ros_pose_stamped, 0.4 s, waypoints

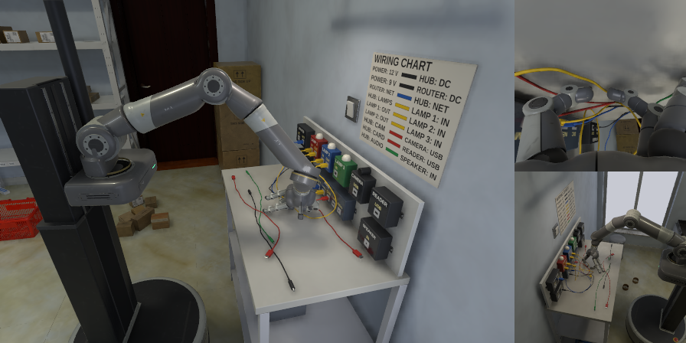R 711 104 7, 4 53 -85, -98 17 6, 21, tips 0 -23 157, 30 127 155, 0 21 160, -30 125 157. Camera 507 -860 671, 4 89 -45, 100 -4 -1
pose: {position: {x: 0.7107, y: 0.1043, z: 0.0067}, orientation: {x: -0.613, y: 0.741, z: 0.197, w: 0.192}}
gripper: {position: 0.0211}
thumb: {thumb_x: 0.0000, thumb_y: -0.0231, thumb_z: 0.1569}
index: {index_x: 0.0303, index_y: 0.1273, index_z: 0.1545}
middle: {middle_x: 0.0000, middle_y: 0.0213, middle_z: 0.1605}
ring: {ring_x: -0.0303, ring_y: 0.1250, ring_z: 0.1567}

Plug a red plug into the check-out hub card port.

pose: {position: {x: 0.7093, y: 0.1045, z: 0.0018}, orientation: {x: -0.613, y: 0.740, z: 0.193, w: 0.198}}
gripper: {position: 0.0116}
thumb: {thumb_x: 0.0000, thumb_y: -0.0191, thumb_z: 0.1579}
index: {index_x: 0.0303, index_y: 0.1242, index_z: 0.1576}
middle: {middle_x: 0.0000, middle_y: 0.0163, middle_z: 0.1595}
ring: {ring_x: -0.0303, ring_y: 0.1249, ring_z: 0.1569}
